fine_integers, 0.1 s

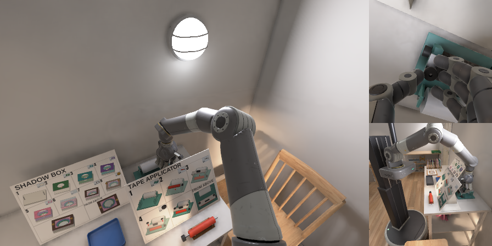R 660 234 98, -1 0 -100, -73 68 0, 24, tips 0 -23 176, 30 14 176, 0 24 179, -30 12 176. Base. Camera 26 155 937, 77 -1 -64, -1 -100 0
65983,23392,9798,12509,-28741,19,2389,0,-2296,17640,3034,1353,17600,0,2423,17939,-3034,1228,17597,0,0,0

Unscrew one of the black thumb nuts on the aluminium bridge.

65932,23355,10078,5501,-30858,-6,3184,0,-2803,17536,3034,2256,17651,0,2826,17856,-3034,2180,17648,-27,0,-4
